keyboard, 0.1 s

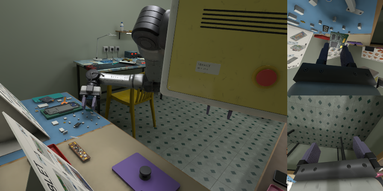R 436 401 843, 0 100 0, 92 0 -40, 94. L -235 385 779, 6 58 -81, 100 0 8, 35. Base. Camera 1310, 3 37 93, 100 -9 0

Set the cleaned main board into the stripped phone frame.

L> a20 r1 w2 i4 q4 j1 x2
